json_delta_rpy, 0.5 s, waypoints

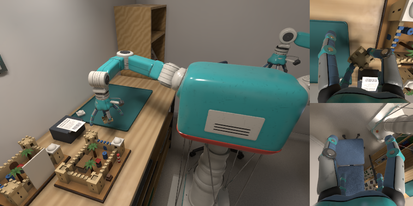R 345 -240 260, 0 0 -100, 0 100 0, 126, tips 0 -73 123, 72 0 123, 0 72 123, -72 0 123. L -101 550 118, 1 -1 -100, -69 -73 0, 39, tips 0 26 123, 76 0 122, 0 -26 123, -76 0 121. Base. Camera -661 158 632, 81 22 -54, 27 -96 1

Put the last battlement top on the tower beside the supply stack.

{"right": {"position": {"x": -0.5, "y": -0.1, "z": 0.1}, "rotation": {"roll": 0.0, "pitch": -0.1, "yaw": 0.0}}, "left": {"position": {"x": -184.7, "y": -62.0, "z": 9.2}, "rotation": {"roll": -0.8, "pitch": 0.7, "yaw": 24.9}, "grip": 0.19, "thumb": {"thumb_x": 0.0, "thumb_y": -9.0, "thumb_z": -3.3}, "index": {"index_x": -0.1, "index_y": 0.0, "index_z": 0.1}, "middle": {"middle_x": 0.0, "middle_y": 13.1, "middle_z": -4.5}, "ring": {"ring_x": 0.4, "ring_y": 0.0, "ring_z": 0.2}}, "base": {"forward": -0.1, "left": 0.0, "turn_left": 0.0}}
